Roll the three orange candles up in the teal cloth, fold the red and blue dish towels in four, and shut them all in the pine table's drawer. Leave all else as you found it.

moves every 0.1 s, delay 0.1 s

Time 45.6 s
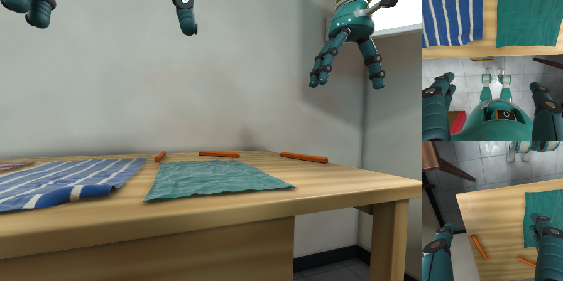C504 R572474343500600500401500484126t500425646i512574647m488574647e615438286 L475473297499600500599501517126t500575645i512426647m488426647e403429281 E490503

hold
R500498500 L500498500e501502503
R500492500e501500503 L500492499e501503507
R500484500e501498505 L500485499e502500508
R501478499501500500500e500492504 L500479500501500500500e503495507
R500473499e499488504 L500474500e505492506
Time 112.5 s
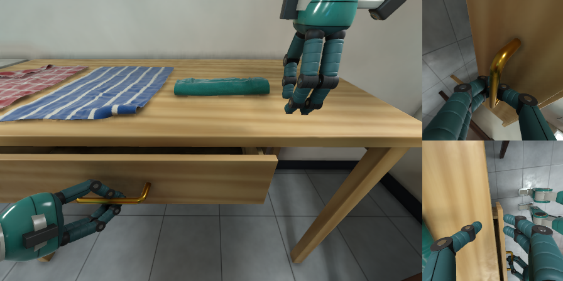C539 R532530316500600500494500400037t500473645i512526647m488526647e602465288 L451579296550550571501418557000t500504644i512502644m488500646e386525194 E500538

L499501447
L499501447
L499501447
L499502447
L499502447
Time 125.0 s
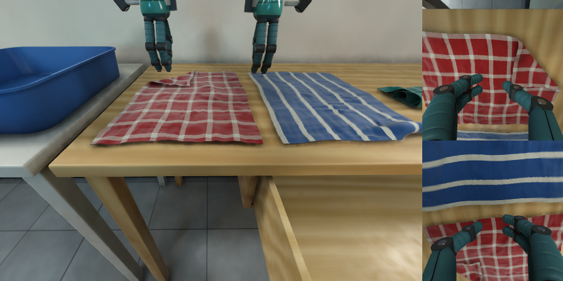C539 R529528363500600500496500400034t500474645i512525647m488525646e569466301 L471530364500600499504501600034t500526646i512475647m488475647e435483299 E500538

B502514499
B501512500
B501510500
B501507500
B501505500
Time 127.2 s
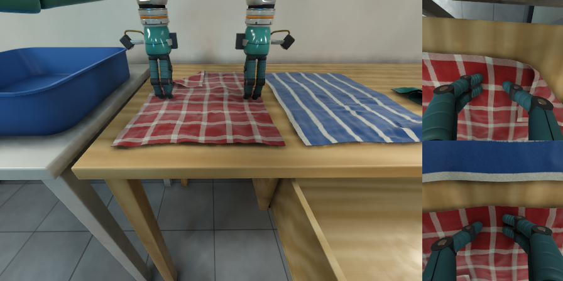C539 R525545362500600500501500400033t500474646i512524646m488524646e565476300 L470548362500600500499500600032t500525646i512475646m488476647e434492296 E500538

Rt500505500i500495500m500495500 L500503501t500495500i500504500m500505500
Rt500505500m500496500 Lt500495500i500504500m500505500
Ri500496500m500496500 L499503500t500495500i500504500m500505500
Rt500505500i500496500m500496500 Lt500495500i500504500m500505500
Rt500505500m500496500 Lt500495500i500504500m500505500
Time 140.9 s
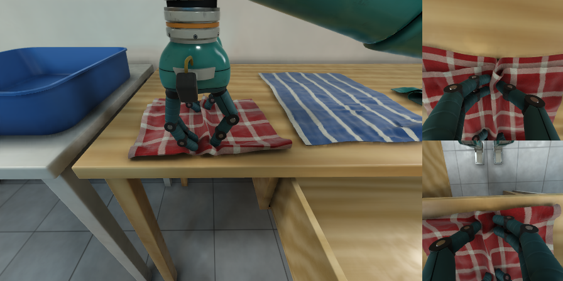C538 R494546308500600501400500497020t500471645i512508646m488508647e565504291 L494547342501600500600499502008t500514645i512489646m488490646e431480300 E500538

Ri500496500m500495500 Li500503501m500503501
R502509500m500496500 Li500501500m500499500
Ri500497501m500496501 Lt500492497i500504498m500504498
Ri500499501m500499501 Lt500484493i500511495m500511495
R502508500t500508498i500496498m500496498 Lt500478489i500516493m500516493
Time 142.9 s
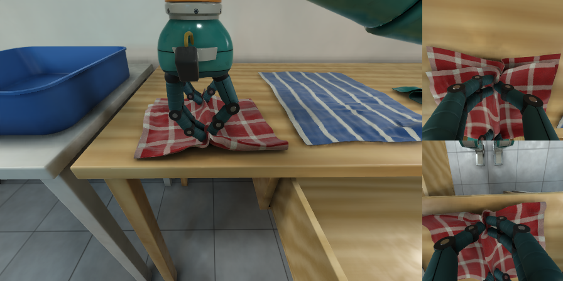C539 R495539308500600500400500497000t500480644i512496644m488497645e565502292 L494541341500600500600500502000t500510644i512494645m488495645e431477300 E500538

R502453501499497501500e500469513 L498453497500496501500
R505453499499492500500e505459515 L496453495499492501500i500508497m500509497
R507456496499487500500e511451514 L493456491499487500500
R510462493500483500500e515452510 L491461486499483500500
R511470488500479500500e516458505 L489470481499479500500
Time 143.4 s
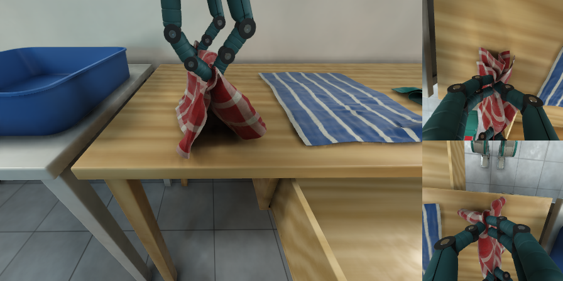C539 R498512307499600500402499479000t500480644i512497644m488497645e569477299 L491514337500600500598500521000t500510644i512494645m488495645e425463301 E500538

R512480485499477500500e517464502 L489480477499477500500
R512487483499477500500m500491496e517468500 L489487474500477501500
R512493482500477500500e516473498 L489494470499477501500
R511496481500476500500e514478497 L490496467499476500500
R510499480500476500500e511490497 L490500465499476500500
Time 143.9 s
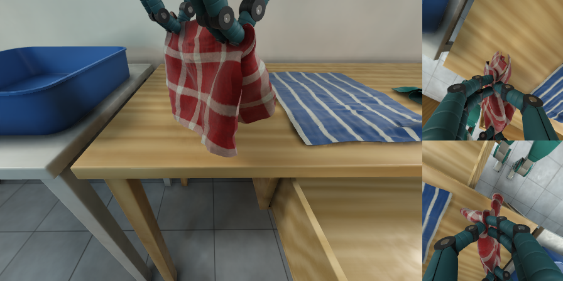C539 R504505298499600500420499440000t500479644i512496644m488497645e578461299 L485507322500600500580500561000t500510644i512494645m488495645e415460298 E500538

R509502480499477500500e508500498 L491503463499476500500
R508502481499477500500 L492503462499476500500
R507503482500477500500 L493503461499476500500
R507503482500477500500 L494503460499476500500
R506503482500477500500 L495504460499477501500
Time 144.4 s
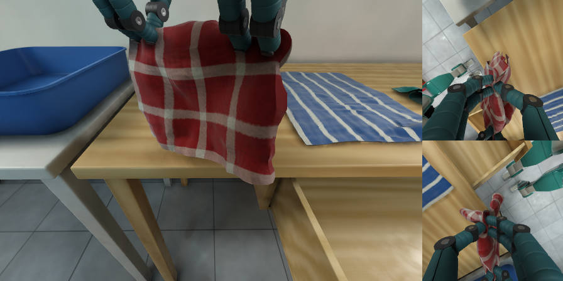C539 R508506288499600500450499413000t500479644i512496644m488496645e581461298 L481508304500600500550500587000t500510644i512494645m488495645e408460295 E500538

R505504483500477500500 L496505460499477501500
R503505484500477500500 L497505461499477500500
R502505485499478500500 L498505463499477500500
R502504487499481500500 L498505468499480500500
R502503491500487500500 L499504477500486500500
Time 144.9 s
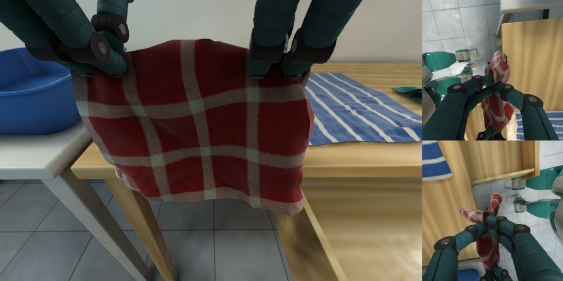C539 R510508279500600499493499400000t500480644i512496644m488496645e582464298 L479510281500600500507500600000t500510644i512494645m488496645e406460295 E500538

R501502495500492500500 L500502486500492500500
L500501494
L500501499499499500500
hold
hold
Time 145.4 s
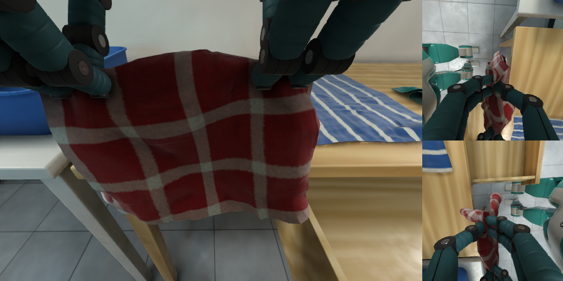C539 R510509278500600499500499400000t500480644i512496644m488496645e581464298 L479511277500600500499500600000t500510644i512494645m488496645e407460295 E500538

hold
hold
B500499500
B500496500
B500492500
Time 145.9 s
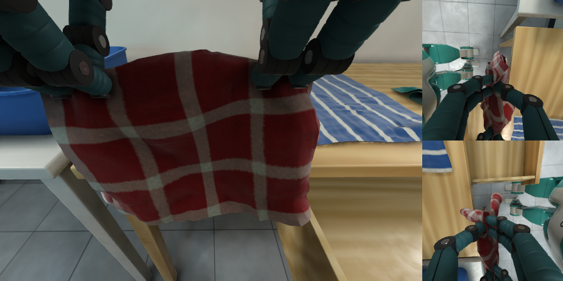C539 R510509278500600499500499400000t500480644i512496644m488496645e582464298 L479511278500600500499500600000t500510644i512494645m488496645e407460295 E500538

B500488500
B500484500
B499480500
B499476500
B499473499
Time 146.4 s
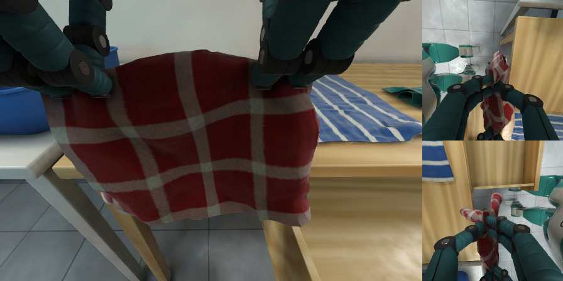C539 R510509278500600499500499400000t500480644i512496644m488496645e580464298 L479511278500600500499500600000t500510644i512494645m488496645e405460295 E500538

B500471499
B500469500
B499466500
B499464500
R501500499 B499463500
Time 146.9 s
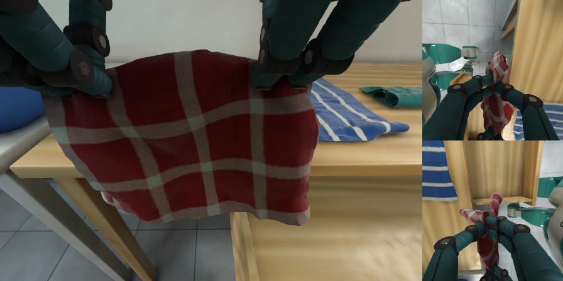C539 R510509278500600499500499400000t500480644i512496644m488496645e579464298 L479511278500600500499500600000t500510644i512494645m488496645e405460295 E500538

B499462500
B499462499
B499462499
B499462500
B499463500
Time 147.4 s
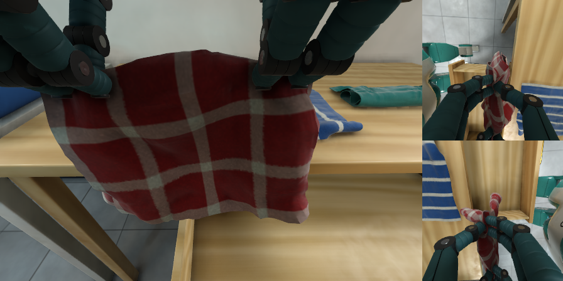C539 R510509278500600499500499400000t500480644i512496644m488496645e579464298 L479511278500600500499500600000t500510644i512494645m488496645e404460295 E500538

B500465500
B500467499
B499468499
B499471500
B499474500
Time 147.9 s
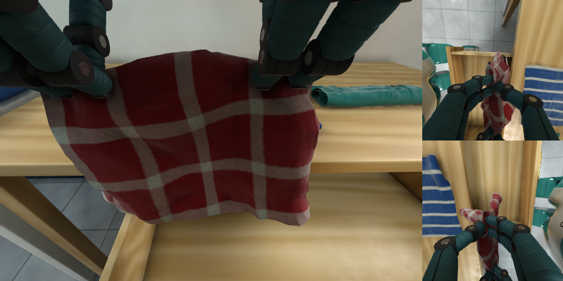C539 R510509277500600499500499400000t500480644i512496644m488496645e580464298 L479511278500600500499500600000t500510644i512494645m488496645e405460295 E500538

B500477500
B500480500
B500484500
B499488500
B499492500
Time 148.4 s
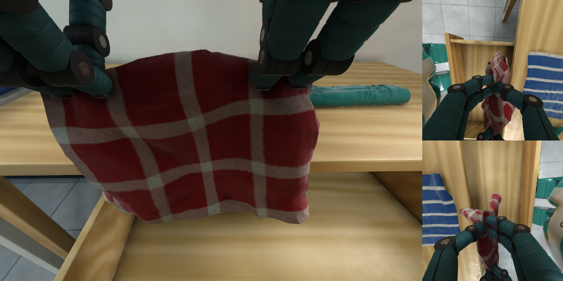C539 R510509277500600499500499400000t500480644i512496644m488496645e580464298 L479511278500600500499500600000t500510644i512494645m488496645e406460295 E500538

B500496500
hold
hold
hold
hold
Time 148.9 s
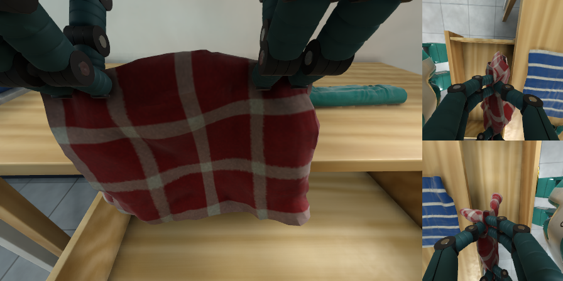C539 R510509278500600499500499400000t500480644i512496644m488496645e581464298 L479511278500600500499500600000t500510644i512494645m488496645e407460295 E500538

hold
hold
hold
R502507501 L503506501
R505515502 L506515502
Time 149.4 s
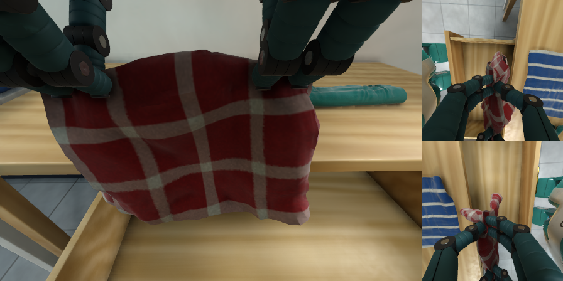C539 R510509278500600499500499400000t500480644i512496644m488496645e581464298 L479511278500600500499500600000t500510644i512494645m488496645e407460295 E500538

R509527504 L510526504
R512536507501500500500 L512534507
R510541510 L511540510
R507542512 L508542513
R503542515 L504541516
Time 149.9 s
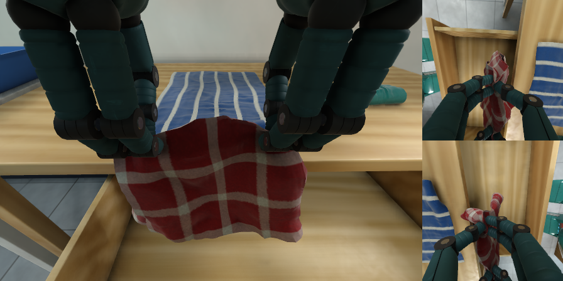C539 R515526281500600499500499400000t500480644i512496644m488496645e588474295 L484528281500600499499501600000t500510644i512494645m488496645e411471296 E500538

R501540516 L501540516
R499538511 L500538511
R500536503 L500536503e499518495
R500531491 L500532492e500517496
R500527481499500501500 L500528483499500500500e501518495
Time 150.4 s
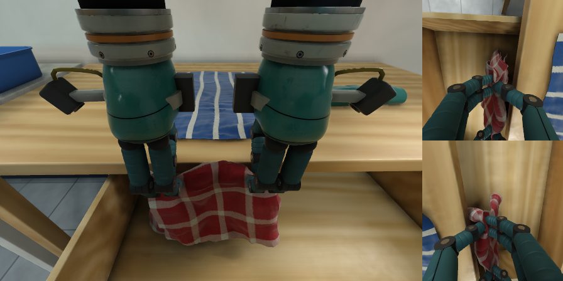C539 R516549285500600500500500400000t500480644i512496644m488496645e590489290 L485551285500600500499500600000t500510644i512494645m488496645e411485293 E500538

R500524475497500501500 L500525475497499500500e501520494
R500522472495500500500 L500522472495499499500e501519493
R500523471492500500500 L500522471493500499500
R500522472491500500500 L500523472491500500500
R501523473491500500500e499515492 L501524474490500500500
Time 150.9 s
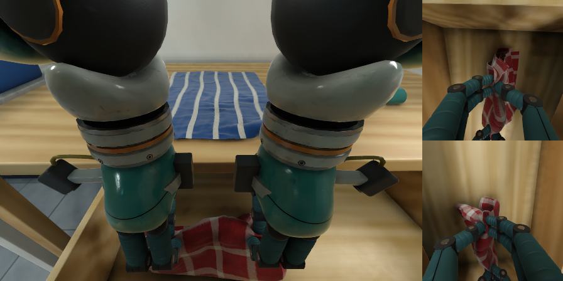C539 R516562270500599489500489401000t500480644i512496644m488497645e590499286 L485563270500599489499511599000t500510644i512494645m488496645e411496290 E500538

R500524474491500500500 L501525475490500500500
R500525476490500500500 L500525476491500500500
R500525477490500500500 L500525478491500500500
R500522480493500500500 L500522481492500499500
R500518484495500500500 L500518484494500499500i500509496
